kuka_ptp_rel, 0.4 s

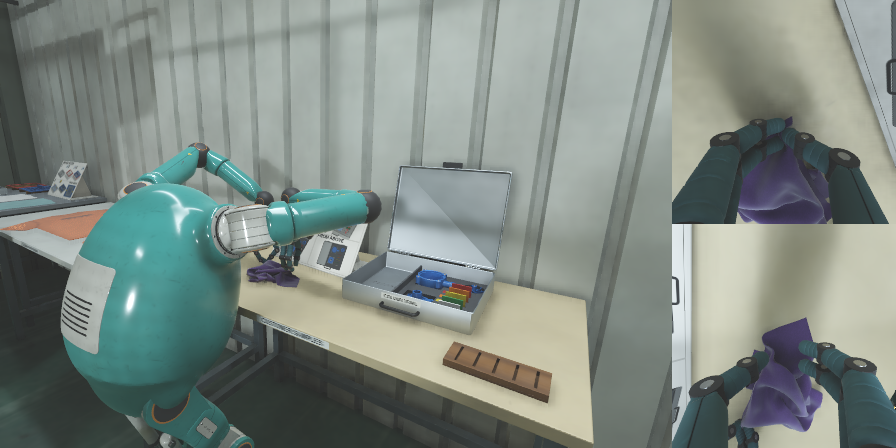R joints 103 54 -74 120 -87 87 76, 393 -80 67, 0 1 -100, -98 -21 0, 32, tips 0 -25 146, 12 24 147, -12 24 147. L joints 130 50 -116 110 -72 55 34, 446 96 30, 0 0 -100, 77 -64 0, 0, tips 0 6 143, 12 -7 145, -12 -7 145. Torso joints 434. Base. Camera -502 -842 511, 81 53 -25, 55 -84 1

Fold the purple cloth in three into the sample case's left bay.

R: PTP_REL {A1 -0.70, A2 3.85, A3 -0.67, A4 4.96, A5 -0.04, A6 -1.25, A7 25.59}
R: GRIP(32.1)
L: PTP_REL {A1 -0.47, A2 -0.24, A3 -0.09, A4 -0.29, A5 -0.03, A6 -0.19, A7 -0.17}
L: GRIP(0.2)
SET_torso({t1 1.5})
